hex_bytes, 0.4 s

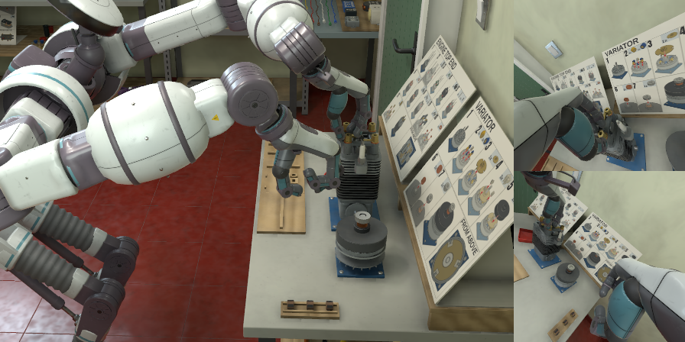R 86 610 985, 0 100 0, 96 0 29, 9, tips 24 37 133, 26 79 135, 9 54 93. L 201 647 1327, 4 100 3, -85 5 -53, 18, tips 22 -38 153, 34 -78 155, 9 -77 154. Base. Camera 896, -1 49 87, 100 1 0

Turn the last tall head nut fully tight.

800800800800800800EC98008008008008008008008008008037FB85C800800800D88800800800800800800800800800800800800
